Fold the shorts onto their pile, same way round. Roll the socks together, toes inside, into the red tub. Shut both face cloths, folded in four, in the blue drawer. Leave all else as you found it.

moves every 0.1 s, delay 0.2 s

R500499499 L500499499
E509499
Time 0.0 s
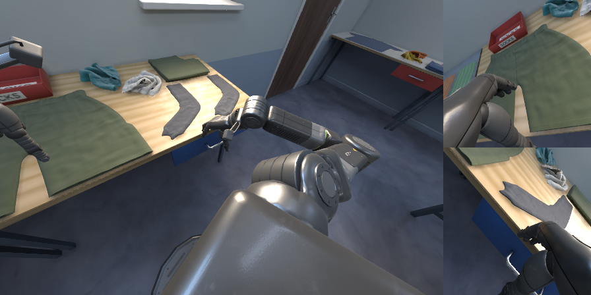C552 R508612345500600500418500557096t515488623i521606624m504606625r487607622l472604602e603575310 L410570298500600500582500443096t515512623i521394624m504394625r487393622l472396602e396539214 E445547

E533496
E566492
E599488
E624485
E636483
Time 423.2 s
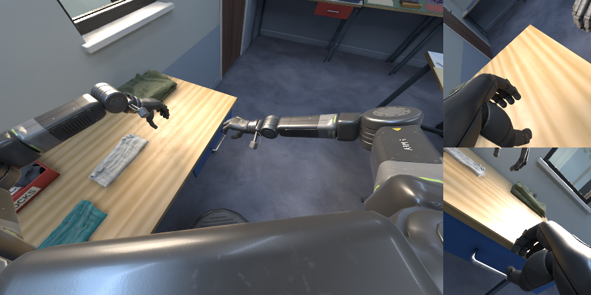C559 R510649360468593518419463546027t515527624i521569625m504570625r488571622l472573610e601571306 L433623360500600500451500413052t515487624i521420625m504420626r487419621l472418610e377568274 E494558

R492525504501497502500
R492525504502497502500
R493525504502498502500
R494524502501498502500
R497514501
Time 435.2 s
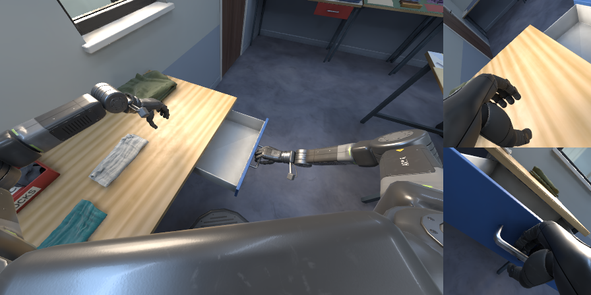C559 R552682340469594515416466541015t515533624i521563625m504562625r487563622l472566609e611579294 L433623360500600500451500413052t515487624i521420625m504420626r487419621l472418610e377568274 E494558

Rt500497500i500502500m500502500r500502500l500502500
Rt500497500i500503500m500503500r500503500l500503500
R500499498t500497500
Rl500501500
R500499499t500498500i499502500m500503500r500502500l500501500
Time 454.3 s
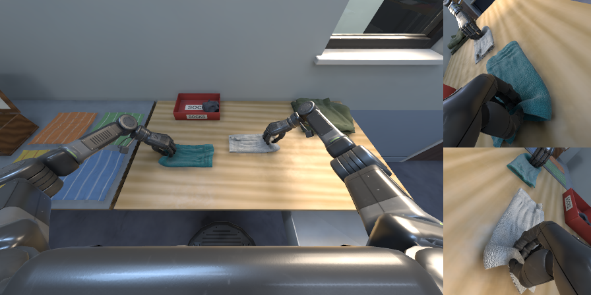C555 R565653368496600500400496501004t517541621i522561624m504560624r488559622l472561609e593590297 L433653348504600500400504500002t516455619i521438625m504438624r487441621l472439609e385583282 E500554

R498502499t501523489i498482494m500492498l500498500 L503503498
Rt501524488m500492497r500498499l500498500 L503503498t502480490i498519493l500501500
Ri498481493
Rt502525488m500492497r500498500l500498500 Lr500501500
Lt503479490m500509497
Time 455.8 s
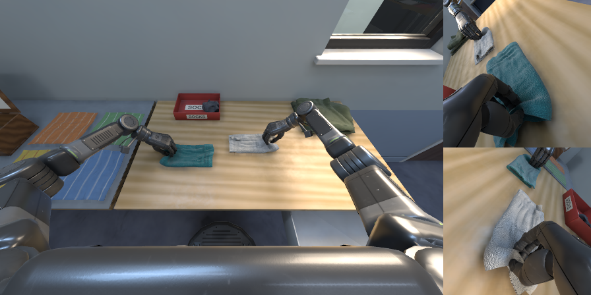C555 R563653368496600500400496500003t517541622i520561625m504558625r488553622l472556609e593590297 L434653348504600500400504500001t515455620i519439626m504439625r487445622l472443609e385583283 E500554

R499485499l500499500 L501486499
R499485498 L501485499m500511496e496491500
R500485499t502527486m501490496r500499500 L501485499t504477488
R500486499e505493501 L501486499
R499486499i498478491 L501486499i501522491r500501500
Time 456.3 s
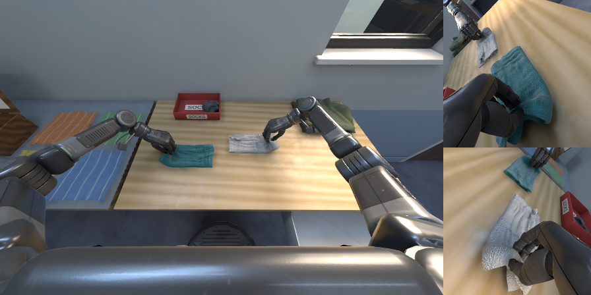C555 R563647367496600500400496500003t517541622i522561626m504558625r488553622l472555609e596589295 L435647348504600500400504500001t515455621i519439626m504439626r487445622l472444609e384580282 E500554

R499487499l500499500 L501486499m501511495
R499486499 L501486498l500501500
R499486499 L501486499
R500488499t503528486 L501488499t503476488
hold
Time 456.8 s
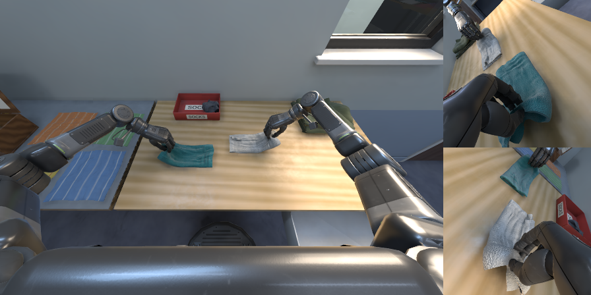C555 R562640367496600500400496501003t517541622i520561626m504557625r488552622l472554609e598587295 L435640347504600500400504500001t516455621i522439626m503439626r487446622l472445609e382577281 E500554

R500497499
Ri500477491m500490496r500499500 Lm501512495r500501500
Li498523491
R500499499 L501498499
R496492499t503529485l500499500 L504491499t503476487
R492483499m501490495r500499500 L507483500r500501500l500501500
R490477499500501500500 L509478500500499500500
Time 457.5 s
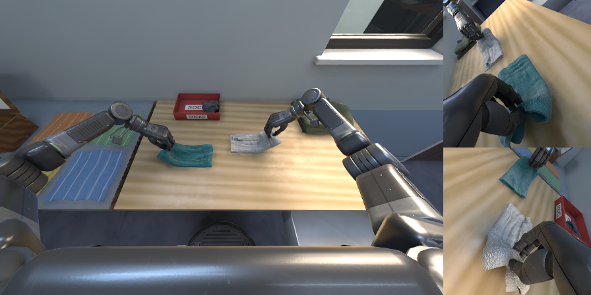C555 R562638367496600500400496500002t517541622i520560626m504557625r488552622l472554609e599586295 L436638347504600500400504500001t516455621i522438626m504439626r487447622l472445609e382576281 E500554

R490478498m501489495 L510477500
R490478497500501501500 L510478499500499499500t503475487
R490478498 L510478500
R490478498i499476490 L510478500
R490477498500501500500 L510477500500499500500
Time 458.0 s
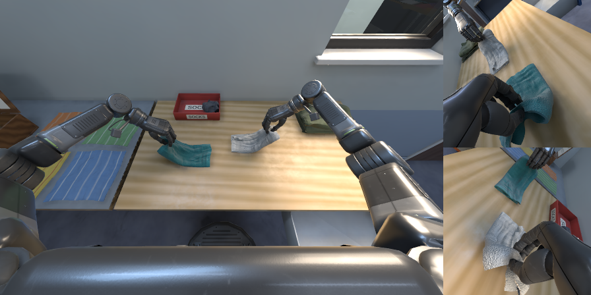C555 R557627367496600500400496502002t517542623i520561626m504557626r488551622l472553609e600583295 L440628348504600500400504499001t516455621i522438627m504439626r487448622l472446609e381573282 E500554

R491478497 L510478500e500490504
R492478497500501501500i492480492l500499500 L510478501500499499500i498524490m501513494
R492477497t502530484i491482492r500499500 L510477501
R492477498500501501500i493480492e502491503 L510478500500499499500
R492477497500502501500i499478491m501489495 L510477500501498500500
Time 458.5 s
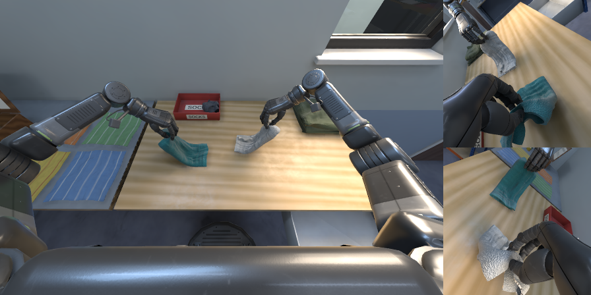C555 R552618366495600500400495503001t516541623i526557626m504557626r488551622l472553609e601581296 L445618349505600500400505498001t517455621i523438627m504439626r487448622l472446609e381569284 E500554

R493476497500503501500 L511476500500497499500i494523491
R493474496500504501500t506531485 L512473501500496499500
R492472496500504501500t505531484l500499500 L512472502500496499500
R492472496500504501500m501488495 L512471502500496499500i497524490r500501500l500501500
R493472496500504501500t504531484r500499500 L512472502500496499500t503474486
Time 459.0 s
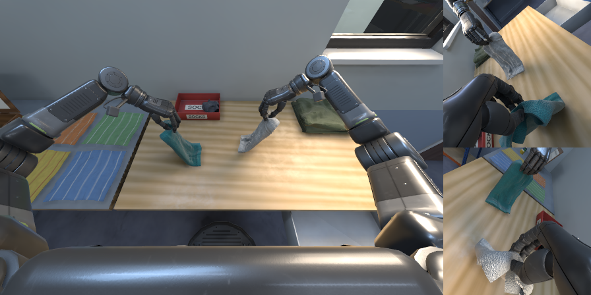C555 R548606365494600500400494507001t515541623i524557626m503557626r488550622l472552609e602577297 L450606349506600500400506493000t517455622i522439627m504441626r487448622l472446609e382566286 E500554

R493473496500504501500 L512473502500496499500e503487506
R494474496500504501500i495478490 L511475502501496499500
R494478496500504501500 L510477502501496499500
R495480495501504501500 L509480502500496500500
R497484495501504501500m502487494r500499499 L508484502500496500500
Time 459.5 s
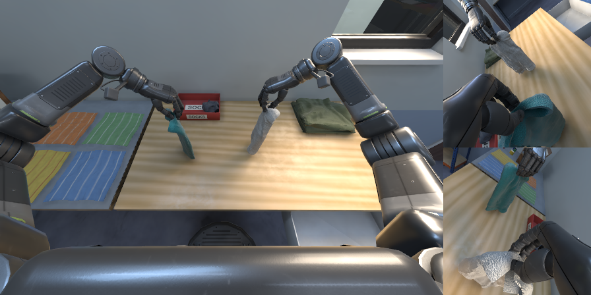C555 R544592363492600501401492514001t515541623i523558626m503557626r488549622l472551609e603573298 L456592351508600501401508486000t515455622i516439626m504442625r487449622l472447609e383560289 E500554

R498489495500505501500 L507489502500495499500
R499493495500508500500 L506493502500491499500
R500496494500512500500 L505495502501487499500
R500497494500515500500 L504497502501484500500
R500497494500515500500 L505497502500483500500
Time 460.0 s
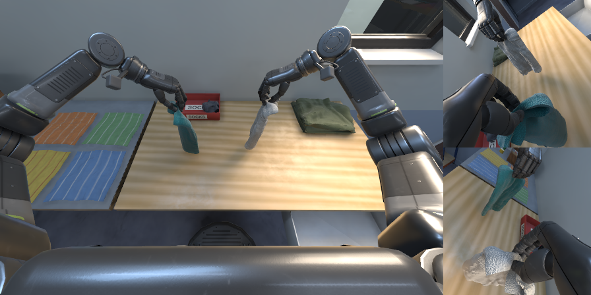C555 R543586362491600502403491523001t512541623i519558626m503557626r488549622l472551609e605571297 L460586352508600502403509477000t515455622i516439626m504442625r487449622l472447609e385558291 E500554

R500496494501515500500e512498490 L505497502500483500500
R501497494500515501500 L504497503501484499500
R501497493500515501500 L504497503501484500500
R501498493500515500500 L504497502500483500500
R501498493501515500500 L504497502500483500500
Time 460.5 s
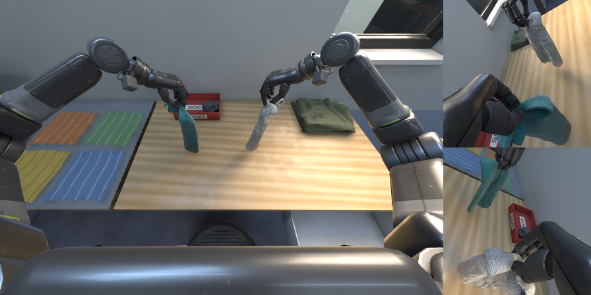C555 R543584359492600504414491550001t511541623i519557626m503558627r488549622l472551609e612571291 L462585355508600505415510448000t515455622i516439626m504442625r487449622l472447609e383556289 E500554

R501498493501515500500 L503498502501484500500e501493501
R501497492500515500500 L504498503501484500500
R501497492500515500500 L504497503501483499500
R501499492500515500500 L503499502500483499500
R502498492500515500500 L502498502500483500500
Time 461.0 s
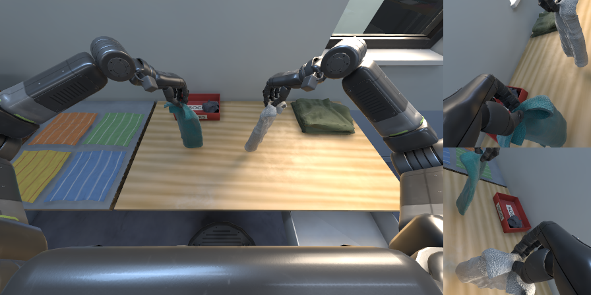C555 R543584356494600507430490571001t511541623i518557626m503558627r488550622l472551609e615571287 L464584357506600508434510426000t514455622i516440626m504442625r487449622l472447609e383554290 E500554

R502498491500515500500 L503497503500484500500m501511495
R503498491500516500500 L503497503500484500500
R503499491500515500500 L502498503500483500500
R503498491500515500500 L502499502500483500500
R504498490500515500500t509532484 L501499503501484500500e508495508
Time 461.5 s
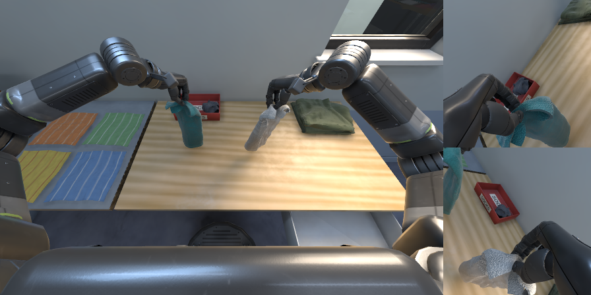C555 R544584353495600509450490586001t510541623i518556626m503558627r487550622l472551609e617571286 L466584359505599509456510411000t513455622i516440626m504441626r487449622l472447609e386553293 E500554

R504498490501515500500 L501499503501484500500
R505499490501515500500l500499500 L501498503500483500500
R505499491500514500500 L501498503500484500500
R504499494500510500500 L500499502500489500500
L500499500
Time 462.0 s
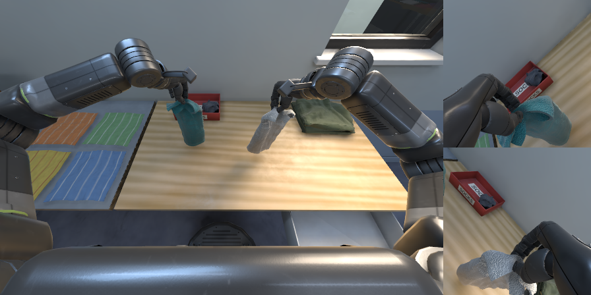C555 R547583348498599510474489596001t509541623i518556626m504558627r487550622l472551609e617570285 L466584361502599510484511402000t513455622i516440626m504441626r487449622l472447609e390551297 E500554

hold
hold
hold
hold
hold
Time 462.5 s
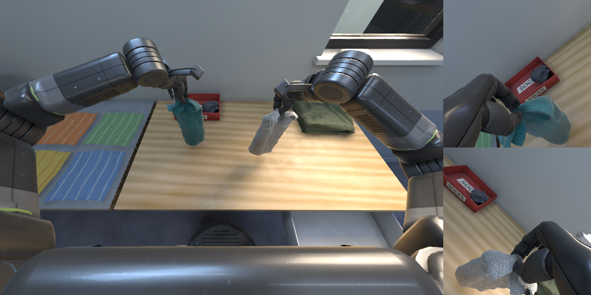C555 R548584347498599511483489598001t509541623i518556626m504558627r487550622l472550609e617570285 L466584361501599510493511401000t512455622i516440626m504441626r487449622l472447609e393551299 E500554

hold
hold
hold
B500500497
B500500492
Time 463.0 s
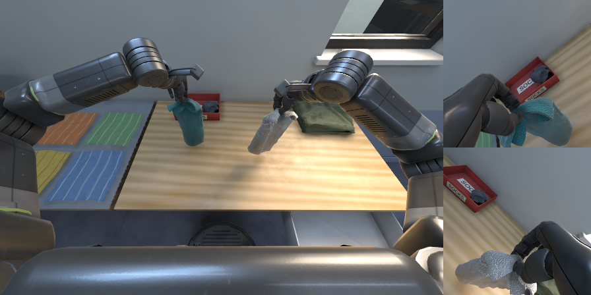C555 R548584347498599510483489598001t509541623i518556626m504558627r487550622l472550609e617570285 L466584361501599510493511401000t512455622i516440626m504441626r487449622l472447609e393551299 E500554

B499499485
B499498478
B499498471
B499498464
B498498458
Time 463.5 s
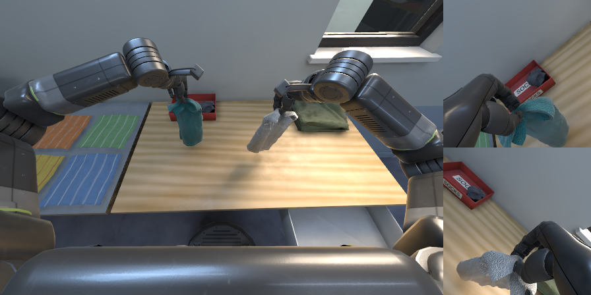C555 R548584347499599510483489598001t509541623i518556626m504558627r487550622l472550609e618570285 L466584361501599510493511401000t513455622i516440626m504441626r487449622l472447609e393551299 E500554

B498498452
B498498446
B498497442
B498496437
B498496433
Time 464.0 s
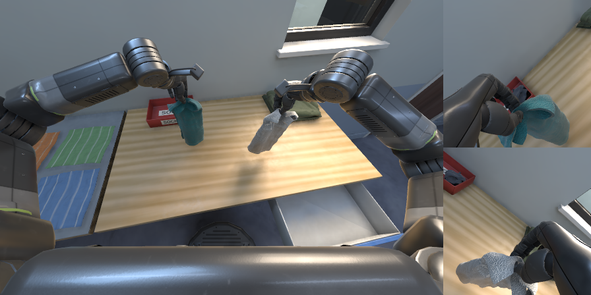C555 R548583347499599511483489598001t508541623i518555626m504559627r487550622l472550609e619570282 L466584361501599510493510401000t513455622i516440626m504441626r487449622l472447609e394551301 E500554

B497496428
B497496424
B497496423
B497496419
B497496418
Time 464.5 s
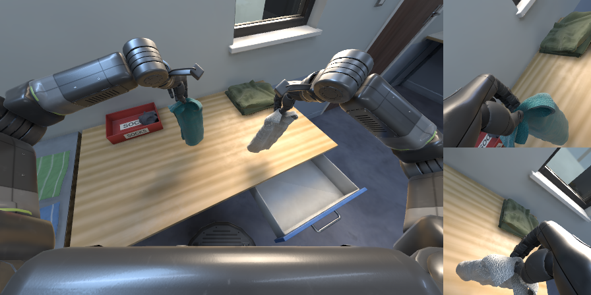C555 R548584347498599510483489598001t508541623i518555625m504559627r487551622l472550609e617570285 L466584361501599510493510401000t514455622i516440626m504442626r487449622l472447609e392551299 E500554

Rt512532484 B497496416
B497496415
Rr501494497 B497496417
B497496417
B497496418
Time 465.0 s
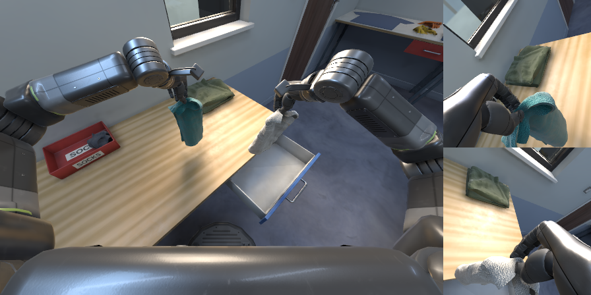C555 R548584347498599510483489598000t507541623i518554625m504559627r487551622l472550609e617570285 L466584361501599510493510401000t515455622i516440626m504442626r487449622l472447609e393551299 E500554

B497496419
B497495422
B497496426
B497496427
B497497431
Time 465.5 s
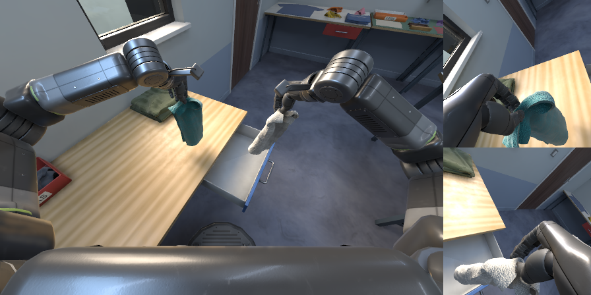C555 R548584347498599511483489598000t506541623i518554625m504559627r487551622l472550609e617570285 L466584361501599510493510401000t516455622i516440626m504443625r487449622l472447609e393551299 E500554

B498497437
B498497442
Lr500501500 B498497446
B498497452
B498498457
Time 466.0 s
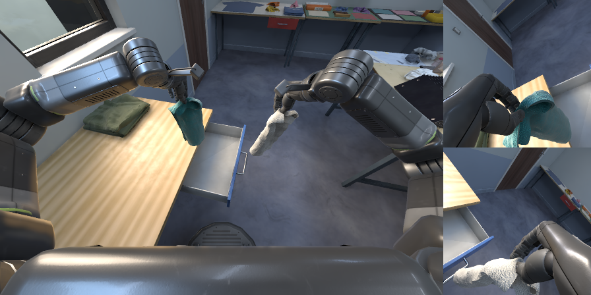C555 R548583347498599511483489598000t505541622i518553625m504559627r487551622l472550609e617570285 L466583361501599510493510401000t516455622i516440626m504443625r487449622l472447609e393551299 E500554

B499498465
R499498498500501500500 B499498470
B499499477
B499499484
B500499491
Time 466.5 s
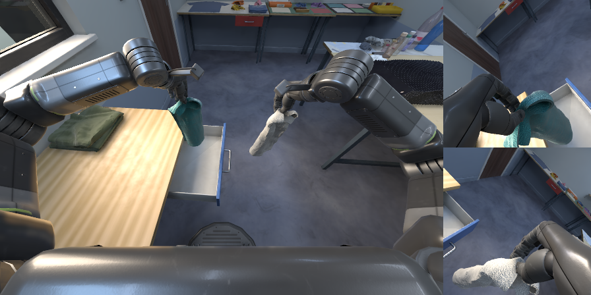C555 R548583347498599510483489598000t505541622i518553625m504559627r487551622l472550609e617570286 L466583361501599510493511401000t517455622i516440626m504443625r487450622l472447609e393551299 E500554

R499499499
hold
hold
hold
hold
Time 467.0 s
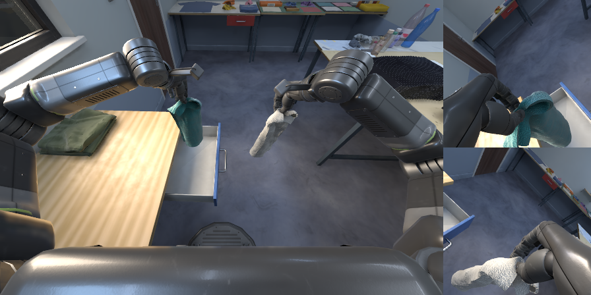C555 R548584347498599510483489598000t505541622i518553625m504559627r487551622l472550609e617570286 L466584361501599510493510401000t517455622i516440626m504443625r487450622l472447609e392551299 E500554

hold
hold
E502501
E517505
E537509
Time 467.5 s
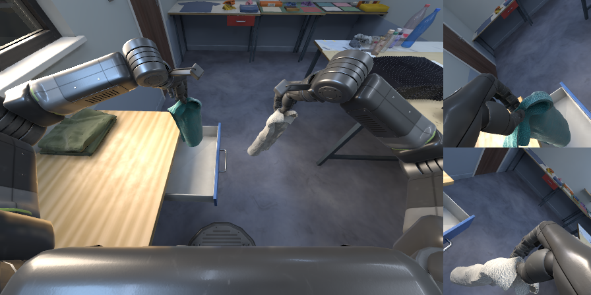C555 R548583347498599510483490598000t505541622i518553625m504559627r487551622l472550609e617570286 L466584361501599510493511401000t517455622i516440626m504443625r487450622l472447609e393551299 E500554

E549512
E540510
hold
hold
hold
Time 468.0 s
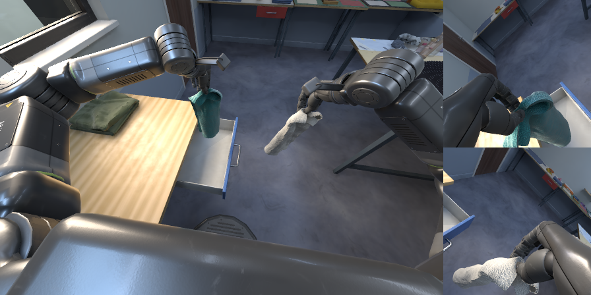C557 R566583338500599510500490599000t505541622i518553625m504559627r487551622l472550609e624570266 L488583366503599510477511403000t517455622i516440626m504443625r487450622l472447609e405550316 E509556

hold
hold
hold
hold
hold
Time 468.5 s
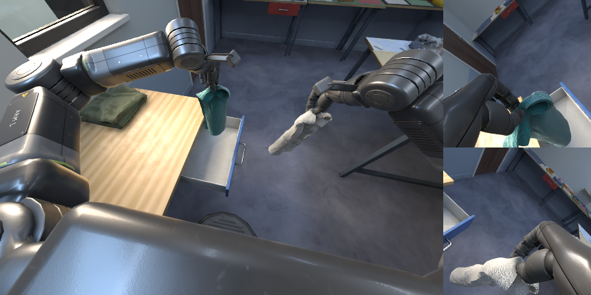C558 R570583336500599510503490599000t505541622i518553625m504559627r487551622l472550609e626569262 L493583366503599510474511404000t517455622i516440626m504443625r487450622l472447609e408550320 E511557

hold
hold
hold
hold
hold
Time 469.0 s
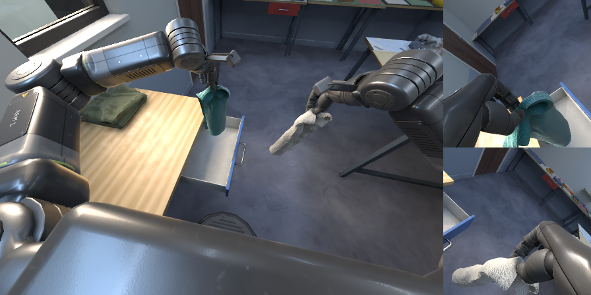C558 R570583336500599510503490599000t505541622i518553625m504559627r487551622l472550609e626569262 L493583366503599510474511404000t517455622i516440626m504443625r487450622l472447609e408550320 E511557

hold
hold
hold
hold
hold
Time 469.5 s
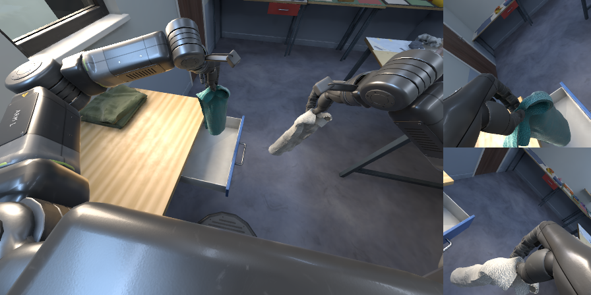C558 R570583336500599510503490599000t505541622i518553625m504559627r487551622l472550609e626569262 L493583366503599510474511404000t517455622i516440626m504443625r487450622l472447609e408550320 E511557

hold
hold
hold
hold
hold
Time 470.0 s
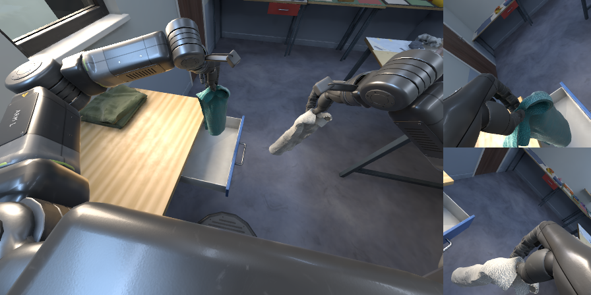C558 R570583336500599510503490599000t505541622i518553625m504559627r487551622l472550609e626569262 L493583366503599510474511404000t517455622i516440626m504443625r487450622l472447609e408550320 E511557

hold
hold
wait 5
L499516496500501500500
L499533494501503500500
L499542493501503500500
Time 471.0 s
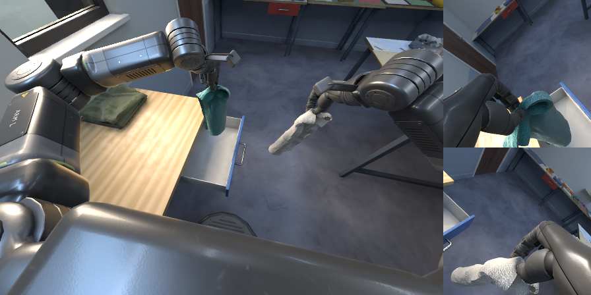C558 R570583336500599510503490599000t505541622i518553625m504559627r487551622l472550609e626570262 L493583366503599510473511404000t517455622i516440626m504443625r487450622l472447609e408550320 E511557

L500540494501503500500
L500538495500503499500
L500535496501504499500e496515495
L500533497501504500500e497513496
L500532497501503500500e499513497
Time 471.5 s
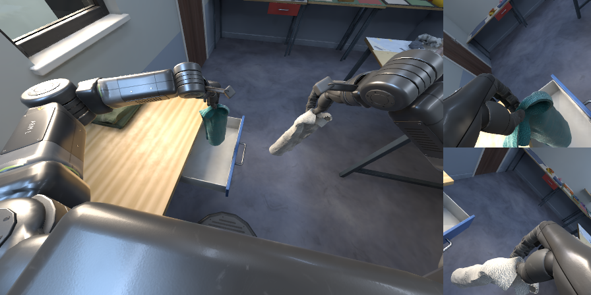C558 R570583336500599510503490599000t505541622i518553625m504559627r487551622l472550609e626569262 L493604364504599511468511406000t517455622i516440626m504443625r487450622l472447609e406560317 E511557

L500531498501502500500
L501529500502501499500
L501529502502501499500
L501527503
L501524503501501499500
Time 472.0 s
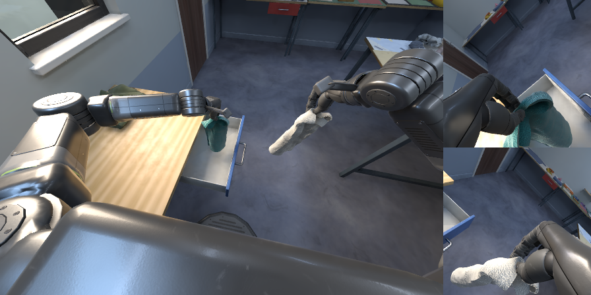C558 R570582336500599510503490599000t505541622i518553625m504559627r487551622l472550609e626569262 L493620364505599513465514407000t517455622i516440626m504443625r487450622l472447609e405567316 E511557

L502520504502501499500
L502516505
L502513507502499500500
L502511509
L503509510501499499500
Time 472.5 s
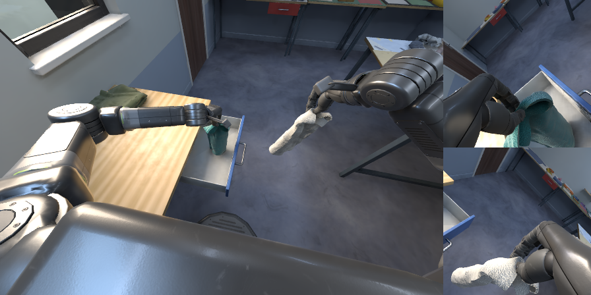C558 R570582336500599510503490599000t505541622i518553625m504559627r487551622l472550609e626569262 L494631366506599515464516408000t517455622i516440626m504443625r487450622l472447609e407574314 E511557

L503507511501499499500e508502503
L503507512502499499500e508502503
L503507512502499500500
L503508512501498500500
L502508512501498499500
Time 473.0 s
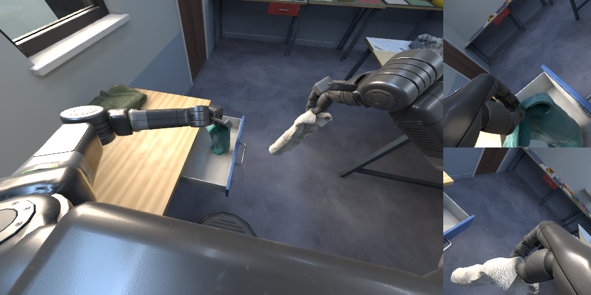C558 R570583336500599510503489599000t505541622i518553625m504559627r487551622l472550609e626569262 L496637372506598517466518408000t517455622i516440626m504443625r487450622l472447609e410577315 E511557

L502508512
L503508511502499500500
L503508511502498500500
L503509511
L502508512501499499500
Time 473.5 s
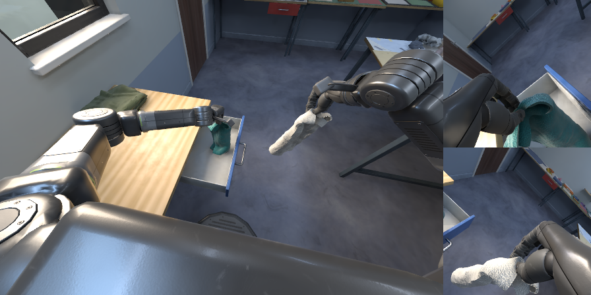C558 R570583336500599510503490599000t505541622i518553625m504559627r487551622l472550609e626569262 L498641379506598519468520407000t517455622i516440626m504443625r487450622l472447609e415579316 E511557

L502508512501499499500
L502509511501498500500
L502509511501498500500
L503508511502499500500
L502508512502499499500e512503503
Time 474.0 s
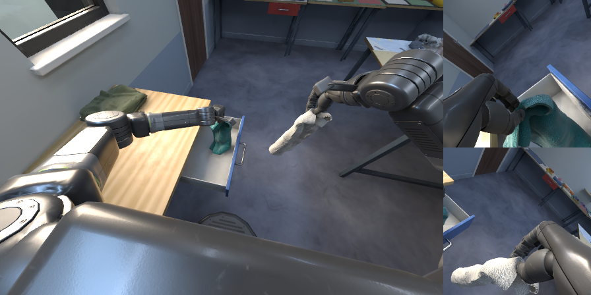C558 R570583336500599510503490599000t505541622i518553625m504559627r487551622l472550609e626569262 L499646385506598520471521407000t517455622i516440626m504443625r487450622l472447609e420583317 E511557

L503508511501498499500
L502508512501498500500
L503509511501498500500
L502509511502499500500
L503509511502499500500
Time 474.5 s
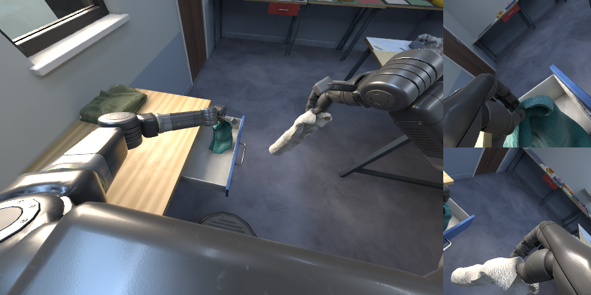C558 R570583336500599510503490599000t505541622i518553625m504559627r487551622l472550609e625569262 L501652392506597522474523406000t517455622i516440626m504443625r487450622l472447609e428585318 E511557

L502509511501498499500
L502509511501498499500
L502509511
L502508511502499500500
hold
